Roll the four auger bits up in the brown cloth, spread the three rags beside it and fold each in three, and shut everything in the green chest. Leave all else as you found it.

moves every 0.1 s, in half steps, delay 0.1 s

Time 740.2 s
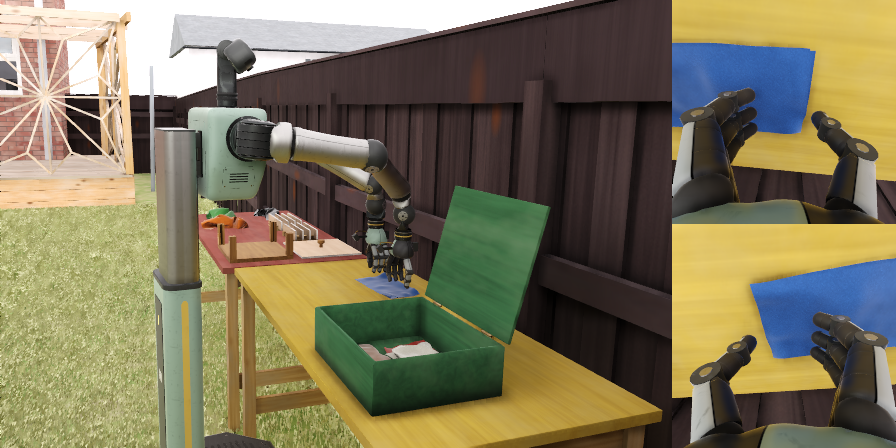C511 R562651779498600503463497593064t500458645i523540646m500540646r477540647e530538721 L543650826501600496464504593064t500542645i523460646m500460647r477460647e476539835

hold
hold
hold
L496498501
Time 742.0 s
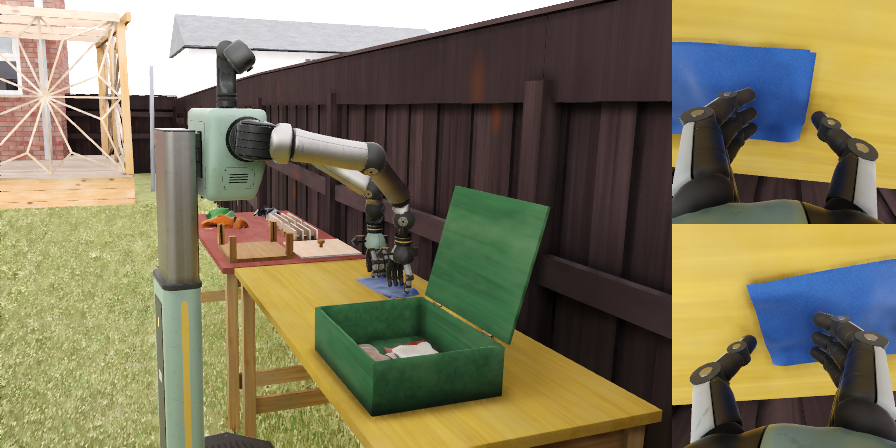C511 R562656779498600504463496593064t500458645i523540646m500540646r477540647e529542723 L543655827502600496463504593064t500542645i523460646m500460647r477460647e476544833

R498512499 L498512499e502528483
R498510499 L498510499
L494504500500498500500
hold
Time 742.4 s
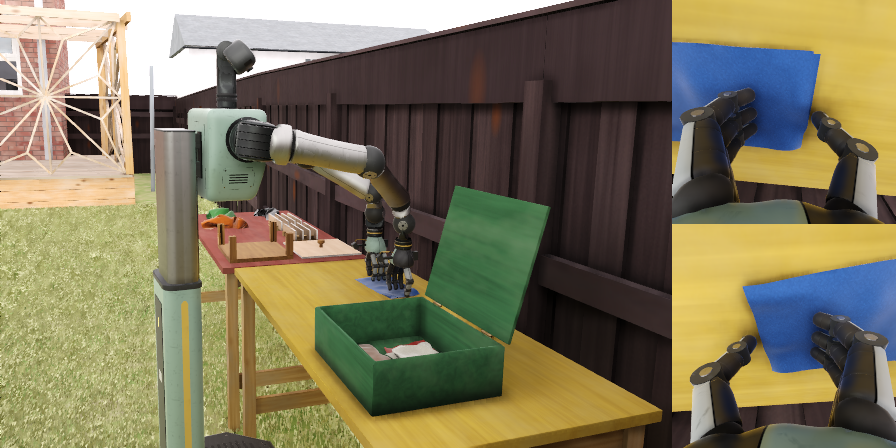C511 R562659779498600504463496593064t500458645i523540646m500540646r477540647e529544724 L543658827501600496463504593064t500542645i523460646m500460647r477460647e476547832

hold
L496498499
hold
hold
R498500499 L498502499
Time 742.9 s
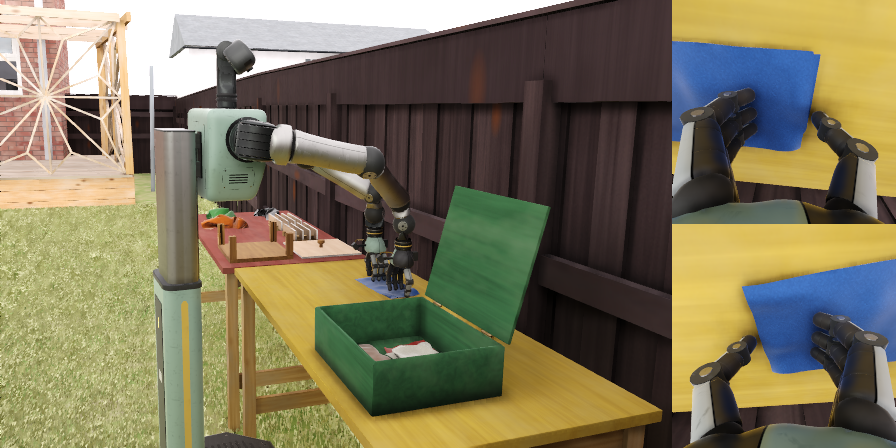C511 R562659779499600504463496593064t500458645i523540646m500540646r477540647e529544724 L543658827502600496462504592064t500542645i523460646m500460647r477460647e476547832

R496502501 L498504499500502500500
R496502501 L496504499
R498502499 L496502501
R498504499 L496504499
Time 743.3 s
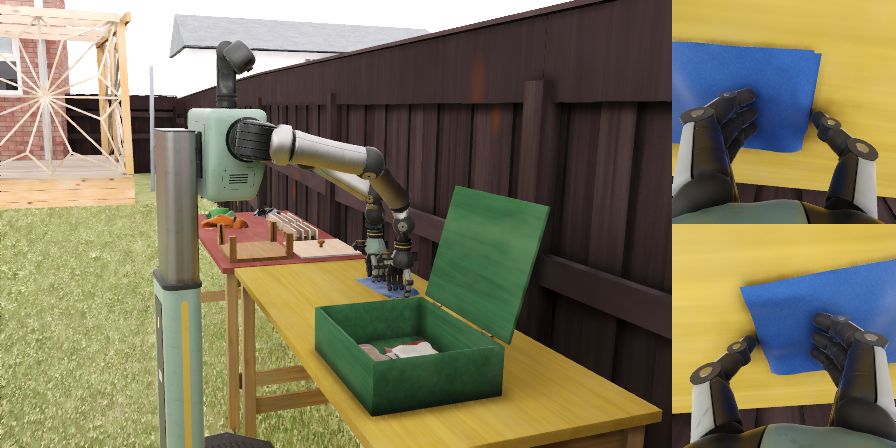C511 R562660779499600504463496593064t500458645i523540646m500540646r477540647e528544724 L543659827501600496463504593064t500542645i523460646m500460647r477460647e476548831

L496504499
R498504499 L496504499498500499500
hold
hold
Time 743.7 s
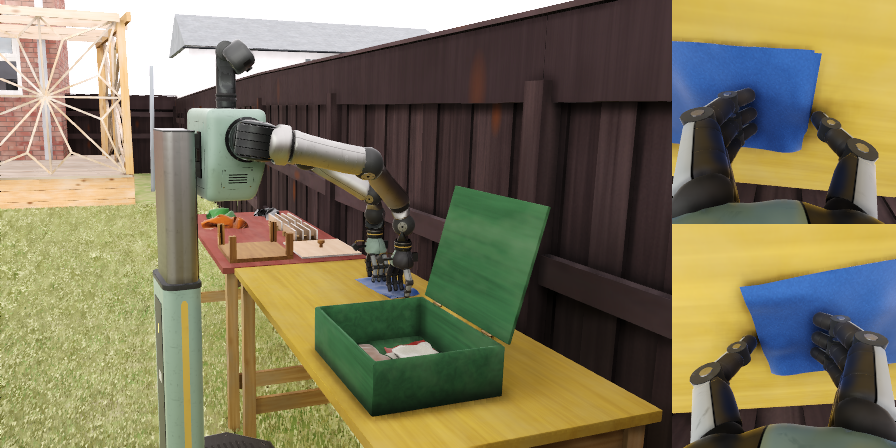C511 R562660779499600503463496593064t500458645i523540646m500540646r477540647e528545725 L543659827502600496463504593064t500542645i523460646m500460647r477460647e476548831

hold
R496504499500500500500t500504500i500496500m500497500r500496500 L497504497500500500500t500496500i500504500m500504500r500504500
R496504501t500505500i500495500m500495500r500495500 L497504497501500502500t500495500i500505500m500505500r500505500
R495502503500500500500r500495500 L498502494i500505500m500505500r500505500
